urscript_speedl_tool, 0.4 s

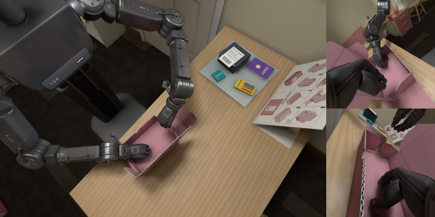R -177 873 119, 0 100 1, 99 0 15, 40, tips 13 13 105, 18 67 106, 3 64 106, -10 64 102, -23 66 92. L -54 754 230, 0 100 0, 65 0 76, 0, tips 12 -33 103, 18 -42 105, 3 -42 105, -11 -44 102, -23 -43 92. Base. Camera 1669, -8 93 35, 100 8 0

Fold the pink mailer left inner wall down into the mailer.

speedl(in_tool([0.003, -0.006, 0.024, 0.00, 0.00, 0.00]), a=5) # right
rq_move(122) # right
set_thumb([-0.002, 0.003, -0.002]) # right
set_index([-0.001, -0.004, -0.002]) # right
set_middle([0.000, 0.000, 0.000]) # right
set_ring([0.000, 0.000, 0.000]) # right
set_little([0.000, 0.000, 0.000]) # right
speedl(in_tool([0.003, -0.008, -0.002, 0.00, 0.00, 0.00]), a=5) # left
rq_move(255) # left
set_thumb([0.006, -0.043, -0.019]) # left
set_index([-0.005, 0.023, -0.012]) # left
set_middle([0.002, 0.013, -0.008]) # left
set_ring([0.003, 0.008, -0.001]) # left
set_little([0.000, 0.000, 0.000]) # left
set_base([0.000, 0.000, 0.000])
